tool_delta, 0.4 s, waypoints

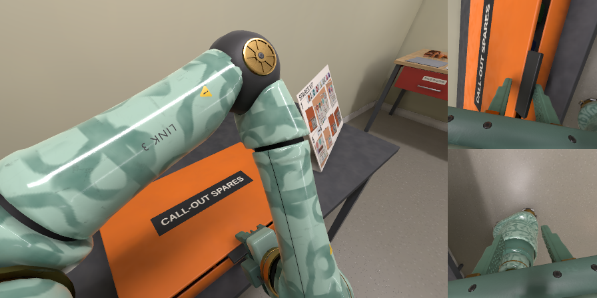R 330 373 -14, -1 100 0, 65 1 -76, 60. L 47 449 232, -33 68 65, 40 73 -56, 35. Base. Head 36 38. Camera 540, 0 61 79, 100 0 0

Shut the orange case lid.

R500500500 L498511510502500500499 B500500500
